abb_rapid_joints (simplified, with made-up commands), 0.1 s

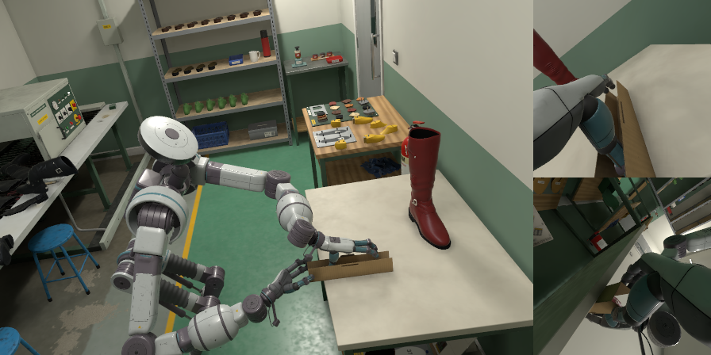R joints 18 42 5 121 -37 22 -24, 667 -303 826, 94 3 34, 0 100 -10, 51, tips 23 24 153, 30 94 155, 6 96 154. L joints 111 -4 -82 80 20 -89 83, 834 -294 824, 29 1 -96, -95 -7 -29, 119, tips 23 45 130, 30 -160 131, 6 -160 131. Torso joints 283. Base. Camera 729 -1507 1954, -11 86 -49, 99 4 -16
T_ROB_R: MoveAbsJ [18.3,42.0,4.5,121.3,-37.1,22.2,-23.8], v10, fine, tool0;
T_ROB_R: g_MoveTo 50.9;
T_ROB_R: Set_thumb [22.9,24.0,152.9];
T_ROB_R: Set_index [29.9,94.3,154.5];
T_ROB_R: Set_middle [6.3,96.3,153.8];
T_ROB_L: MoveAbsJ [110.8,-3.6,-82.2,79.7,19.7,-89.2,83.0], v10, fine, tool0;
T_ROB_L: g_MoveTo 119.0;
T_ROB_L: Set_thumb [23.0,44.6,129.9];
T_ROB_L: Set_index [29.9,-159.7,130.7];
T_ROB_L: Set_middle [5.7,-159.9,131.4];
Set_torso [282.6];
Set_base [0.0,0.0,0.0];

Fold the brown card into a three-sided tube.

T_ROB_R: MoveAbsJ [14.8,42.9,6.1,123.6,-37.5,21.5,-23.9], v150, fine, tool0;
T_ROB_R: g_MoveTo 52.1;
T_ROB_R: Set_thumb [22.9,23.1,152.9];
T_ROB_R: Set_index [30.0,95.5,154.6];
T_ROB_R: Set_middle [6.3,98.7,153.8];
T_ROB_L: MoveAbsJ [110.4,-3.6,-83.8,79.8,16.9,-88.9,84.6], v80, fine, tool0;
T_ROB_L: Set_thumb [23.2,41.5,132.0];
T_ROB_L: Set_index [29.8,-159.5,130.7];
T_ROB_L: Set_middle [5.9,-159.7,131.6];
Set_base [0.0,0.1,0.0];
